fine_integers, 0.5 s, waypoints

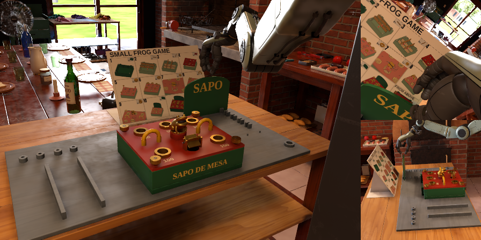R 883 -167 209, 14 3 -99, 96 23 14, 21, tips 19 36 149, 31 77 150, 8 76 150, -14 49 80. Base. Camera -284 308 522, 88 -27 -39, -28 -96 3
88288,-16676,20941,18847,23953,1719,2103,1931,3615,14852,3069,7659,14965,806,7599,14993,-1358,4853,7981,0,0,0

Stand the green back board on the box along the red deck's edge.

88288,-16676,20341,18824,23890,1725,2130,1952,3634,14908,3066,7662,14937,803,7583,15013,-1358,4870,7996,113,0,0
